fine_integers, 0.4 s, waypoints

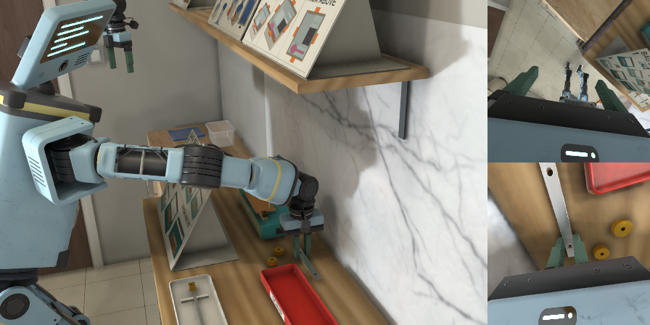R 512 -587 14, 0 0 -100, -89 46 0, 17. L 451 192 455, 0 0 -100, 0 -100 0, 110. Base. Camera -401 -1426 799, 60 70 -38, 74 -67 -5
51232,-58670,1425,-16320,26833,-2,1742,45092,19243,45537,31410,0,9,11000,0,0,0

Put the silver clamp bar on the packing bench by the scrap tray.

51213,-58670,1457,-16322,26845,-9,3042,45049,19278,45627,31413,14,3,11000,-6,-3,0
